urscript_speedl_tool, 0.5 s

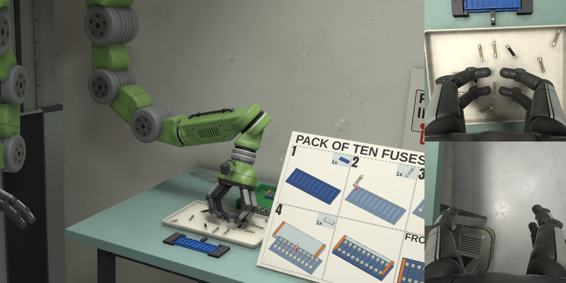R -416 533 1169, 54 82 -19, -51 13 -85, 126, tips 18 -74 147, 18 74 147, -18 74 147, -18 -74 147. L 60 579 1400, -21 93 -31, -84 -1 55, 13, tips 18 14 131, 18 -15 131, -18 -15 131, -18 15 131. Base. Camera 590, 1 26 97, 100 -4 0

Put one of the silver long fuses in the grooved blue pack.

speedl(in_tool([0.000, 0.000, 0.000, 0.00, 0.00, 0.00]), a=5) # right
rq_move(0) # right
set_thumb([0.000, 0.000, 0.000]) # right
set_index([0.000, 0.000, 0.000]) # right
set_middle([0.000, 0.000, 0.000]) # right
set_ring([0.000, 0.000, 0.000]) # right
speedl(in_tool([-0.002, 0.001, 0.007, 0.00, 0.00, 0.00]), a=5) # left
rq_move(229) # left
set_thumb([0.000, 0.000, 0.000]) # left
set_index([0.000, 0.000, 0.000]) # left
set_middle([0.000, 0.000, 0.000]) # left
set_ring([0.000, 0.000, 0.000]) # left
set_base([0.000, 0.000, 0.000])
